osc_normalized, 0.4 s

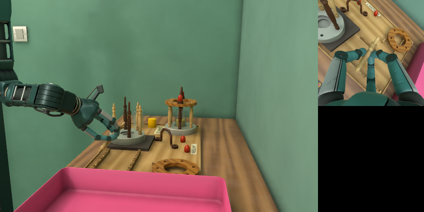R 406 110 108, 57 50 -66, 55 -82 -15, 6, tips 0 -22 152, 5 3 151, -5 3 152. Base. Camera 849 -670 387, -34 92 -21, 94 35 1

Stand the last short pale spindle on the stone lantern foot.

[-0.167, 0.351, 0.132, 0.216, -0.353, 0.141, 0.67, 0.000, 0.000, 0.000, 0.000, 0.000, 0.000, 0.000, 0.000, 0.000, 0.000, 0.000, 0.000]
